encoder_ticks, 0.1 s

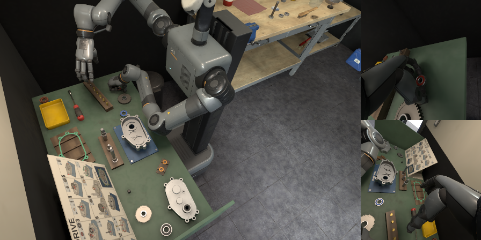R joints 55 101 -34 134 115 -57 -4, 467 -189 1107, 1 -1 -100, 57 82 0, 96, tips 17 -13 122, 29 106 123, 6 107 125, -18 107 121. L joints 56 -1 -88 92 19 -69 66, 347 -288 819, 0 0 -100, -69 73 0, 16, tips 17 -22 107, 26 -67 108, 6 -44 74, -13 -40 66. Torso joints 640. Base. Camera 576 600 1807, -37 -44 -82, -85 52 10
2669,3198,1660,3569,3353,1400,2007,96,17,-13,122,29,106,123,6,107,125,-18,107,121,2681,2032,1052,3096,2263,1261,2801,16,17,-22,107,26,-67,108,6,-44,74,-13,-40,66,640,0,0,2048

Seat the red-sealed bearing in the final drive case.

2669,3197,1660,3569,3353,1400,2006,96,17,-13,122,29,106,124,6,107,125,-18,107,121,2681,2032,1052,3095,2264,1260,2801,0,18,-28,105,26,-61,106,6,-44,72,-13,-40,64,640,0,0,2048
